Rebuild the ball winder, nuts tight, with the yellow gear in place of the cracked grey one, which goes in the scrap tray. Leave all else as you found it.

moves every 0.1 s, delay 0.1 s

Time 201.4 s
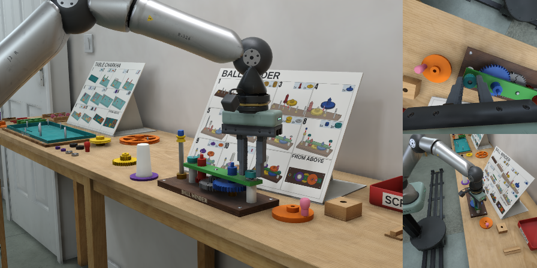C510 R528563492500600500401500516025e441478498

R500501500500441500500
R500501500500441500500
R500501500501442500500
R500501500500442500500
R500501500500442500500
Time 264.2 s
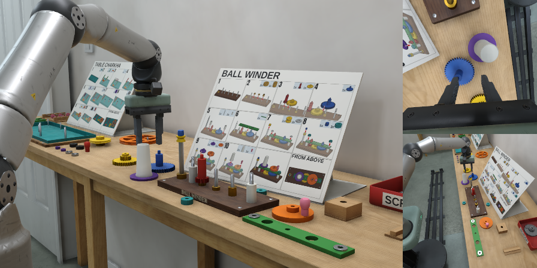C510 R469562571500600500410500456044e437487487

B500510500
B499524500
B499538500
B499548501
B499551501
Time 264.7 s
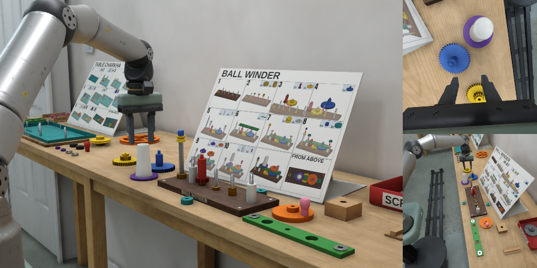C510 R459562583500600500410500456044e427487499

B499547500
B499536500
B500520500
hold
hold
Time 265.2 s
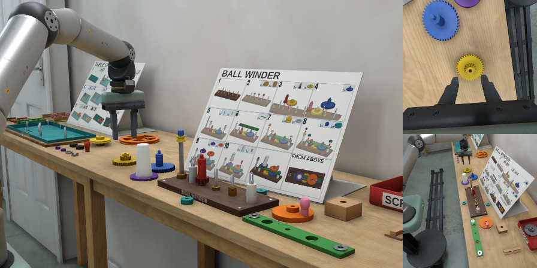C510 R449562596500600500410500456044e417487513

hold
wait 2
R500499500
R500500500
R500508500
R500516500
